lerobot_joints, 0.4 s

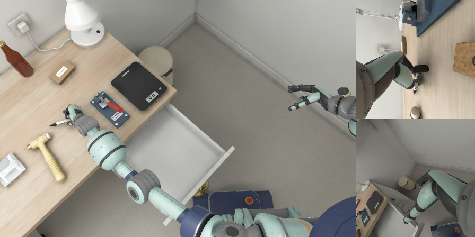R joints 55 33 -33 121 -122 88 -69, 535 -56 1110, 6 86 -51, 85 -31 -43, 96, tips 15 -12 123, 23 106 124, 6 106 125, -10 40 66. L joints 47 48 3 32 15 -36 -44, 565 837 874, -8 71 -70, -99 -10 1, 2, tips 15 -34 124, 16 -60 126, 6 -44 67, -10 -41 60. Torso joints 397. Camera 103 382 2031, 37 -2 -93, -3 -100 1
{"right_j1.pos": 54.7, "right_j2.pos": 32.9, "right_j3.pos": -33.1, "right_j4.pos": 121.4, "right_j5.pos": -122.1, "right_j6.pos": 88.3, "right_j7.pos": -68.7, "right_grip.pos": 100, "right_thumb_x.pos": 15.0, "right_thumb_y.pos": -12.3, "right_thumb_z.pos": 123.0, "right_index_x.pos": 23.2, "right_index_y.pos": 105.5, "right_index_z.pos": 124.3, "right_middle_x.pos": 6.1, "right_middle_y.pos": 106.3, "right_middle_z.pos": 125.3, "right_ring_x.pos": -10.1, "right_ring_y.pos": 40.3, "right_ring_z.pos": 66.0, "left_j1.pos": 47.1, "left_j2.pos": 47.7, "left_j3.pos": 3.0, "left_j4.pos": 32.0, "left_j5.pos": 15.2, "left_j6.pos": -35.9, "left_j7.pos": -43.9, "left_grip.pos": 2, "left_thumb_x.pos": 15.2, "left_thumb_y.pos": -34.3, "left_thumb_z.pos": 124.3, "left_index_x.pos": 16.0, "left_index_y.pos": -59.6, "left_index_z.pos": 125.6, "left_middle_x.pos": 6.4, "left_middle_y.pos": -43.9, "left_middle_z.pos": 67.0, "left_ring_x.pos": -9.8, "left_ring_y.pos": -41.4, "left_ring_z.pos": 59.6, "t1.pos": 397.4}

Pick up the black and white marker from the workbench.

{"right_j1.pos": 54.7, "right_j2.pos": 32.9, "right_j3.pos": -33.1, "right_j4.pos": 121.4, "right_j5.pos": -122.0, "right_j6.pos": 88.3, "right_j7.pos": -68.6, "right_grip.pos": 100, "right_thumb_x.pos": 14.9, "right_thumb_y.pos": -12.0, "right_thumb_z.pos": 123.1, "right_index_x.pos": 23.1, "right_index_y.pos": 105.6, "right_index_z.pos": 124.3, "right_middle_x.pos": 5.9, "right_middle_y.pos": 106.3, "right_middle_z.pos": 125.3, "right_ring_x.pos": -10.2, "right_ring_y.pos": 39.9, "right_ring_z.pos": 66.2, "left_j1.pos": 45.9, "left_j2.pos": 48.1, "left_j3.pos": 3.4, "left_j4.pos": 34.7, "left_j5.pos": 15.4, "left_j6.pos": -37.9, "left_j7.pos": -43.3, "left_grip.pos": 0, "left_thumb_x.pos": 15.9, "left_thumb_y.pos": -40.1, "left_thumb_z.pos": 122.7, "left_index_x.pos": 16.6, "left_index_y.pos": -55.1, "left_index_z.pos": 124.4, "left_middle_x.pos": 6.3, "left_middle_y.pos": -43.8, "left_middle_z.pos": 67.6, "left_ring_x.pos": -9.8, "left_ring_y.pos": -41.5, "left_ring_z.pos": 59.5, "t1.pos": 397.4}
